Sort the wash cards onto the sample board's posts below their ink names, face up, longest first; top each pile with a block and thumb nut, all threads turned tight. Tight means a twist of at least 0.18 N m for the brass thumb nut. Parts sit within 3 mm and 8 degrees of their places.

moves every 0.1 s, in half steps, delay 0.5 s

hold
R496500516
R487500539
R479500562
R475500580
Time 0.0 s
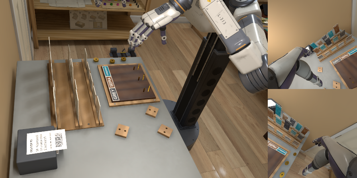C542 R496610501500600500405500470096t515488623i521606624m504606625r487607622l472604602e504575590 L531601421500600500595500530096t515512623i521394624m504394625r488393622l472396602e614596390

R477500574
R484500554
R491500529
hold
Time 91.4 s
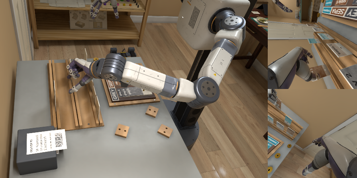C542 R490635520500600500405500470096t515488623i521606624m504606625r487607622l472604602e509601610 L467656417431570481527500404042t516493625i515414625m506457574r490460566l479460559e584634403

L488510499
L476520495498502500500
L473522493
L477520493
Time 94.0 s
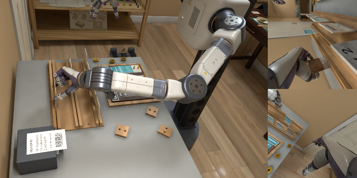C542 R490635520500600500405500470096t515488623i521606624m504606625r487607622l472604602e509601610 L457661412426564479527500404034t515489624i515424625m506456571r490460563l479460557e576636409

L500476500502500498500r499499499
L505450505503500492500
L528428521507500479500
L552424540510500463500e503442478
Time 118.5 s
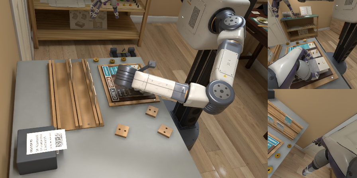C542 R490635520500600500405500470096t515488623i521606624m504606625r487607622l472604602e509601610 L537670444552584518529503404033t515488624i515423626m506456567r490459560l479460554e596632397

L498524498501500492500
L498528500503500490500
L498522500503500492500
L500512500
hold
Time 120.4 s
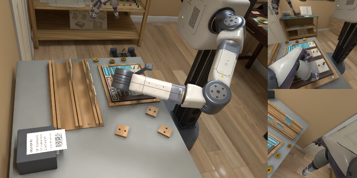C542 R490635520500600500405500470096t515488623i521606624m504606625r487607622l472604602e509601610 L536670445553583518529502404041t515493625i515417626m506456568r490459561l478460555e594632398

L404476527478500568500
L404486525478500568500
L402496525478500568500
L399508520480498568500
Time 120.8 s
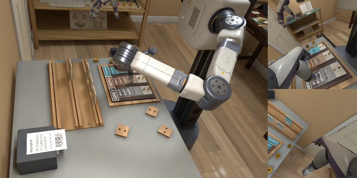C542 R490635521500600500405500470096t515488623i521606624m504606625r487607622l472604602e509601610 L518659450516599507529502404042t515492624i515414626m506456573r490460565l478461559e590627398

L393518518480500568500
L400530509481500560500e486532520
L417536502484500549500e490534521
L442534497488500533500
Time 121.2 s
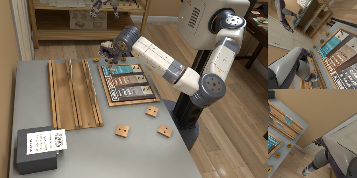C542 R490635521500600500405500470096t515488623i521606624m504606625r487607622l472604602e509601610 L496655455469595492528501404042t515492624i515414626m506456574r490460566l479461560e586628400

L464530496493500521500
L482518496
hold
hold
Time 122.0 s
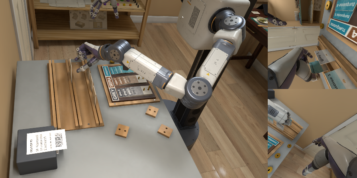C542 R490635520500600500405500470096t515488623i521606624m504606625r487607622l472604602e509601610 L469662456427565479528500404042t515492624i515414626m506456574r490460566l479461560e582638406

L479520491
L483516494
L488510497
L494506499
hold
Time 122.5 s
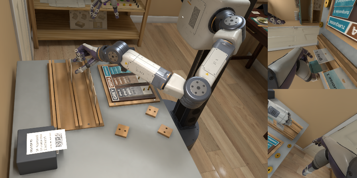C542 R490635521500600500405500470096t515488623i521606624m504606625r487607622l472604602e509601610 L467664456427565479528500404042t515492624i515414626m506456574r490460566l479461560e580639407

hold
hold
Lt500496500i500504500
hold
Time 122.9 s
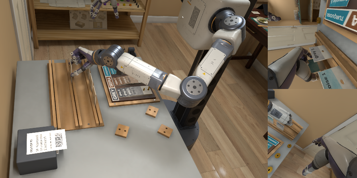C542 R490635520500600500405500470096t515488623i521606624m504606625r487607622l472604602e509601610 L463667454426564479528500404042t515492624i515414626m506456574r490460566l479461560e578640409

Lt500496500i500504500
Lt500496500i500505500
Li500505500
Lt500497500i500505500
Li500503500
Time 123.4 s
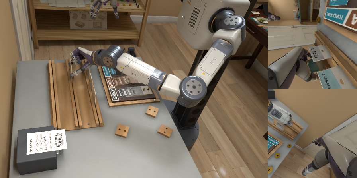C542 R490635520500600500405500470096t515488623i521606624m504606625r487607622l472604602e509601610 L463668454426564479528500404038t515490624i515417626m506456574r490460566l479461560e578640409

Lt501495499i501505499m500500497r500500497l500500498
L500496500
L500488500t500493499i500506499m500500497r500500497l500500497
L500482500i500506500m500500497r500500497
L500484500m500500497l501499498
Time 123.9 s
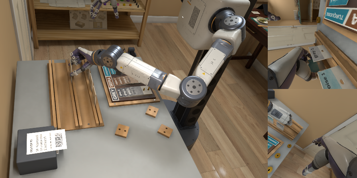C542 R490635520500600500405500470096t515488623i521606624m504606625r487607622l472604602e509601610 L463668454426564479528500404034t515487625i515421626m506456574r490460566l479461560e578640409

Lt500494500m500500497r500499498l501499498
hold
hold
L500476500500500496500m500500499r500499499l500500499
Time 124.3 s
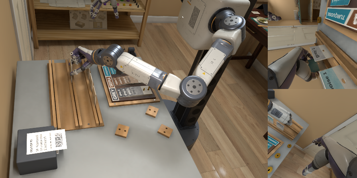C542 R490635520500600500405500470096t515488623i521606624m504606625r487607622l472604602e509601610 L463666454426564479528500404033t515487624i515422625m506456570r490460562l479461556e578639409

L502452500501500490500
L513424508507500477500
L529412513512500463500
L550420524515500455500
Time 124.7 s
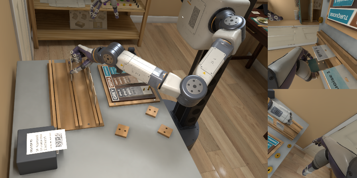C542 R490635520500600500405500470096t515488623i521606624m504606625r487607622l472604602e509601610 L463665454426564479528500404033t515487624i515422626m506456567r490459560l479460555e578639409

L569446532516500450500
L576474535516500448500e490466497
L578492535516500448500e492476499
L576508535516500448500e494488501
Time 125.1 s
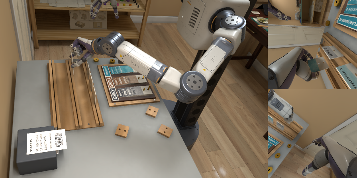C542 R490635520500600500405500470096t515488623i521606624m504606625r487607622l472604602e509601610 L466651456437575482528500404033t515487624i515422626m506456566r490459559l479460554e574630408

L574516535516500450500
L572522535516500450500
L572528535516500448500
L572534535516500448500
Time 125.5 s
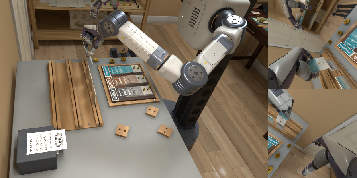C542 R490635521500600500405500470096t515488623i521606624m504606625r487607622l472604602e509601610 L480645462463592490528501404033t515487624i515422626m506456566r490459559l479460554e571624408

L571540532516500448500
L573546533516500450500
L573550533516500450500
L567550530515502457500e514534504
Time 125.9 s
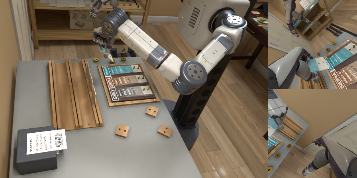C542 R490635520500600500405500470096t515488623i521606624m504606625r487607622l472604602e509601610 L499649470503600502529501404033t515487624i515422626m506456566r490459559l479460554e570624409

L557548527512500463500
L540540519507500475500
L523530511504500484500
L510516503503500492500
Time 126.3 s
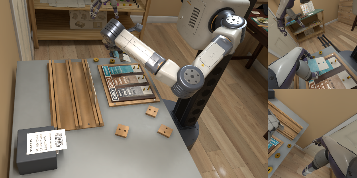C542 R490635520500600500405500470096t515488623i521606624m504606625r487607622l472604602e509601610 L516658477538592513529501404033t515487624i515422626m506456566r490459559l479460554e572631410

L504506500
hold
L500500500
L500502500
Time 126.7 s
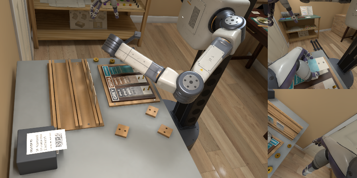C542 R490635520500600500405500470096t515488623i521606624m504606625r487607622l472604602e509601610 L526666482555581518529501404033t515487624i515422626m506456566r490459559l479460554e574637411

L500508498502500502500
L500512498502500504500
L500514496502498504500
L498512498
L500508500
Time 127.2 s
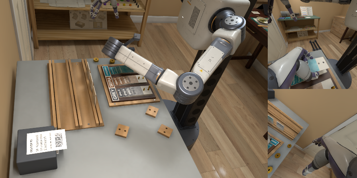C542 R490635520500600500405500470096t515488623i521606624m504606625r487607622l472604602e509601610 L526666482556580519529502404033t515487624i515422626m506456566r490459559l479460554e575637411

L502504502
L502504502
L500504502
L498504502
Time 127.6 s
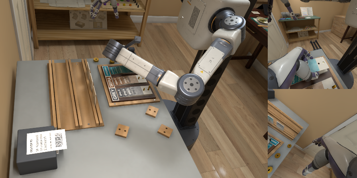C542 R490635520500600500405500470096t515488623i521606624m504606625r487607622l472604602e509601610 L526669481554582520530503405033t515487624i515422626m506456566r490459559l479460554e576639410

L500504500
L500502498
hold
hold
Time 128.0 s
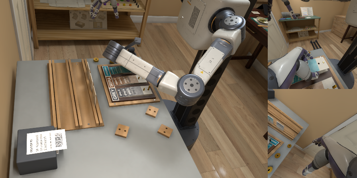C542 R490635521500600500405500470096t515488623i521606624m504606625r487607622l472604602e509601610 L526670482554582520530503405033t515487624i515422626m506456566r490459559l479460554e576639410

hold
L500512500500500496500
L498524500503500492500
L498528500503502490500
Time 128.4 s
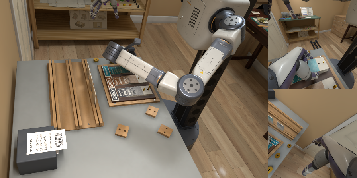C542 R490635520500600500405500470096t515488623i521606624m504606625r487607622l472604602e509601610 L526671481554582520530503405033t515487624i515422626m506456566r490459559l479460554e576639411

L498522500503502492500
L500514502
hold
hold
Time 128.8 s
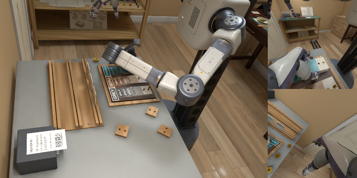C542 R490635521500600500405500470096t515488623i521606624m504606625r487607622l472604602e509601610 L526672481556580520530503405033t515487624i515422626m506456566r490459559l479460554e576640411

hold
Lt500497500i500503500
Lt500501500i500501500
L500492498500498502500t500502500i500498500
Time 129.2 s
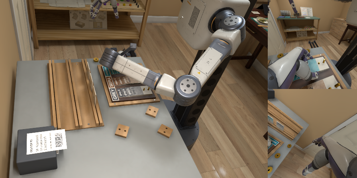C542 R490635520500600500405500470096t515488623i521606624m504606625r487607622l472604602e509601610 L526676482560578521529504404033t515487624i515422626m506456566r490459559l479460554e575642413

L500484498497498506500t500504500i500496500
L498474498497500508500t500506500i500492500m500500502r500500502l500500501
L494468499496500514500t500503500i500494500m500500505l500500502
L481458490490500531500i500497500m500500506
L464452480482500550500m500500505r500500502l500500502e509456471
L455458473479500562500
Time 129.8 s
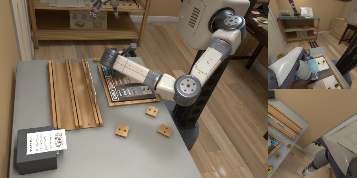C542 R490635521500600500405500470096t515488623i521606624m504606625r487607622l472604602e509601610 L526675481559578521530504405035t515489624i515420626m506456566r490459559l479460554e576641412

L453474472478500566500r500500502l500500502
L451484472480500566500m500500501r499500502
L451490472478500566500
L451496470478500566500r500500502l500501501
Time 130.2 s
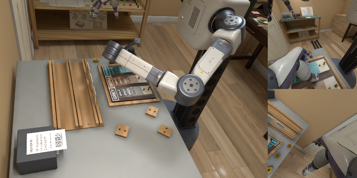C542 R490635521500600500405500470096t515488623i521606624m504606625r487607622l472604602e509601610 L524669480549585518529503405042t515493624i515414626m506457571r490459561l478460556e576639410

L451500470478500568500
L449506470478500568500r500501501
L447510472480500566500r500501501l501500501
L449512474481500558500
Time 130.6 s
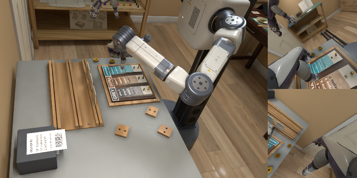C542 R490635521500600500405500470096t515488623i521606624m504606625r487607622l472604602e509601611 L512663474505600504528502404042t515492624i515414626m506457574r490459564l478460558e580632404

L454514477484500549500
L464516482488500535500e516516500
L475514487493500523500
L487508494497500512500
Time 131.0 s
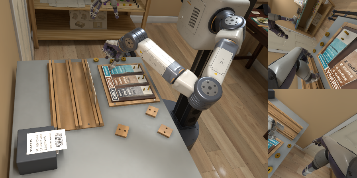C542 R490635521500600500405500470096t515488623i521606624m504606625r487607622l472604602e509601611 L500663468458590489528501404042t515492624i515414626m506457574r490459566l478461559e588633401

hold
hold
hold
L490510497
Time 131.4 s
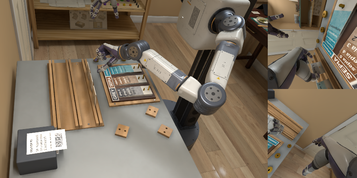C542 R490635520500600500405500470096t515488623i521606624m504606625r487607622l472604602e509601611 L489664462430568480527500404042t515492624i515414626m506457574r490460566l479461560e593638400

L479520493
L473524491
L477520493
L482516496
L488510497
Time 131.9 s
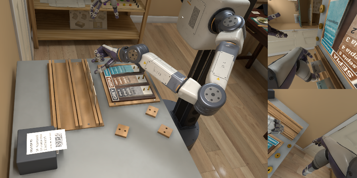C542 R490635521500600500405500470096t515488623i521606624m504606625r487607622l472604602e509601610 L487665462426564479527500404042t515492624i515414626m506457574r490460566l479461560e593639401

hold
hold
L500500500
hold
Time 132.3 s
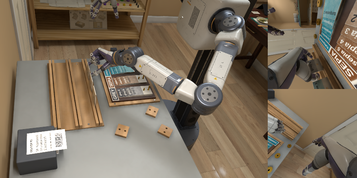C542 R490635520500600500405500470096t515488623i521606624m504606625r487607622l472604602e509601610 L483669460426564479527500404042t515492624i515414626m506457574r490460566l479461560e591640402

Lt500495500i500503500
L498500500
Li500503500
Lt500497500i500504500
Lt500497500
Lt500497500i500504500
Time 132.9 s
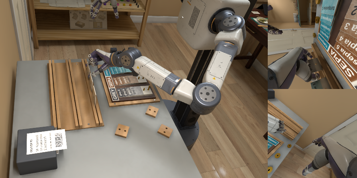C542 R490635520500600500405500470096t515488623i521606624m504606625r487607622l472604602e509601610 L481671460426564479527500404042t515492624i515414626m506457574r490460566l479461560e590640403

Lt500501500i500505500
Lt501497500i501504500m500500499r500500499
Lt501494499i501504499m500500497r500500497l500500497
L500492500
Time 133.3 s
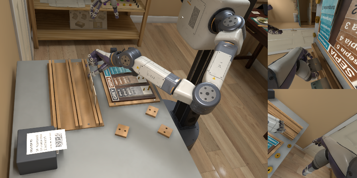C542 R490635520500600500405500470096t515488623i521606624m504606625r487607622l472604602e509601610 L481671460426564479527500404035t514487624i515418626m506457574r490460566l479461560e590640403

L500484500t500492499i500506499m500500497r500500497
L500482500t500494500m500500497r500500497l500500498
L500488500m500500497r500500497l501499498
Lm500500497r500499498l501499498
hold
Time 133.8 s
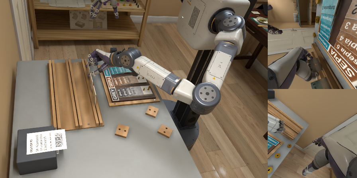C542 R490635520500600500405500470096t515488623i521606624m504606625r487607622l472604602e509601610 L481671460426564479527500404032t515486624i515420625m506456572r490460564l479460558e590640403

hold
L500480500502500496500m500499499r500499498l500500499
L504456498503500492500
L517436494507500479500
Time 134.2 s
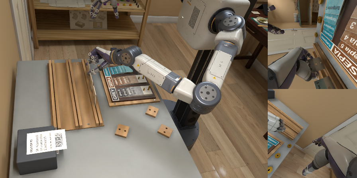C542 R490635521500600500405500470096t515488623i521606624m504606625r487607622l472604602e509601610 L481668460426564479527500404032t515486624i515420625m506456569r490460561l479460555e590639402

L536434488510500465500
L554444482513500455500
L567464482516500451500
L571482480516500450500
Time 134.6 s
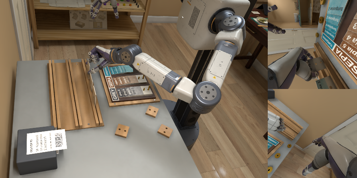C542 R490635520500600500405500470096t515488623i521606624m504606625r487607622l472604602e509601610 L481663460428566480527500404032t515486624i515420625m506456566r490459559l479459554e589637402

L571492478516500448500
L569500478516500450500
L567508480514500449500
L565514481514500449500
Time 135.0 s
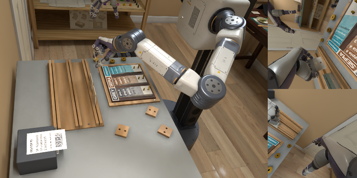C542 R490635521500600500405500470096t515488623i521606624m504606625r487607622l472604602e509601610 L490654457446583485527500404033t515486624i515420625m506455566r490458559l479459553e588629399

L565518479516500450500
L567522480516500448500e511498495
L567526480514500447500
L567528480514500451500
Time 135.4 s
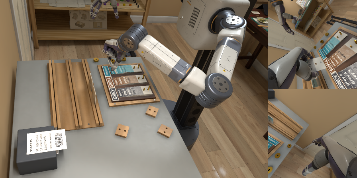C542 R490635520500600500405500470096t515488623i521606624m504606625r487607622l472604602e509601610 L508653453483598496528501404033t515486624i515420625m506455566r490458559l479459553e591624397

L569532480514500451500
L563534481513500457500
L554534486510500465500
L537530490507500475500
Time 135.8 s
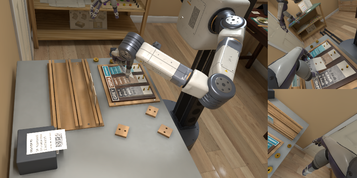C542 R490635520500600500405500470096t515488623i521606624m504606625r487607622l472604602e509601610 L521656450514599505528501404033t515486624i515420625m506455566r490458559l479459553e592624396

L523524495504502484500
L508514497503500492500
hold
hold
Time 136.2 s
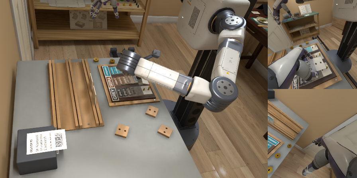C542 R490635520500600500405500470096t515488623i521606624m504606625r487607622l472604602e509601610 L536663446545588514528501404033t515486624i515420625m506455566r490458559l479459553e596626395

L500500500
L500502500
L500508500498502498500
L500514500498504496500
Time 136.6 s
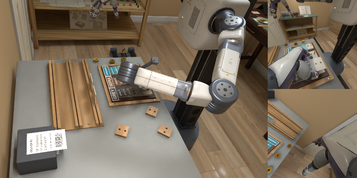C542 R490635521500600500405500470096t515488623i521606624m504606625r487607622l472604602e509601610 L540667445554583517528501404033t515486624i515420625m506455566r490458559l479459553e597629395

L498514498t499494499i501506500
L498512498
L500508500
L502506502
L500504502
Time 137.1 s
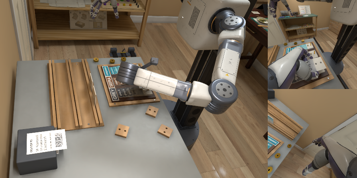C542 R490635520500600500405500470096t515488623i521606624m504606625r487607622l472604602e509601610 L541668445555582516528500404033t515486624i515420625m506455566r490458559l479459553e597629395

L498504502
L498504500
L500504498
hold
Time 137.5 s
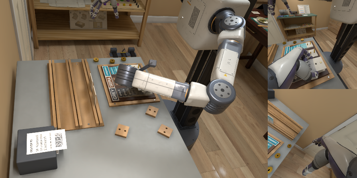C542 R490635520500600500405500470096t515488623i521606624m504606625r487607622l472604602e509601610 L540670445555582516527500404032t514485624i515420625m506455566r490458559l479459553e596630396

hold
Lt501494500
hold
L500502500500500498500
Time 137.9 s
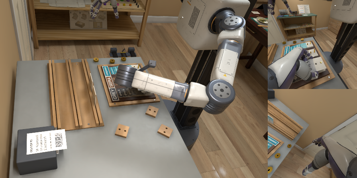C542 R490635520500600500405500470096t515488623i521606624m504606625r487607622l472604602e509601610 L540671445555582516527500404032t514485624i515420626m506455566r490458559l479459553e596630396

L500510500502500496500
L500520500503500494500
L498522500503500492500
L498518500501500494500
hold
